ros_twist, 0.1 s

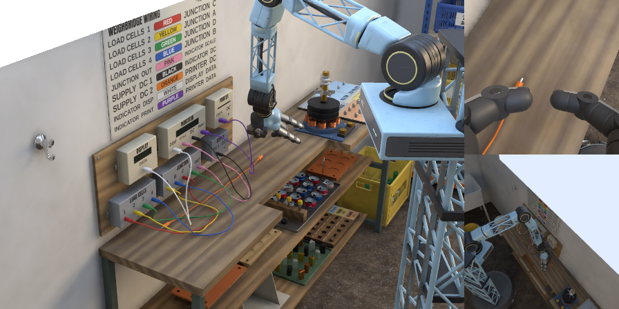R 415 -629 914, -14 -56 -82, -99 11 9, 18, tips 0 -22 158, 30 125 156, 0 19 160, -30 116 165. Base. Camera 537 1766 2041, 1 -89 -45, -100 -1 1

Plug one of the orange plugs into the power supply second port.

twist: {linear: {x: 0.021, y: 0.030, z: -0.090}, angular: {x: 0.08, y: 0.01, z: -0.18}}
gripper: {position: 0.018}
thumb: {thumb_x: 0.000, thumb_y: 0.000, thumb_z: 0.000}
index: {index_x: 0.000, index_y: 0.000, index_z: 0.000}
middle: {middle_x: 0.000, middle_y: 0.000, middle_z: 0.000}
ring: {ring_x: 0.000, ring_y: 0.000, ring_z: 0.000}
cmd_vel: {linear: {x: 0.000, y: 0.000}, angular: {z: 0.00}}
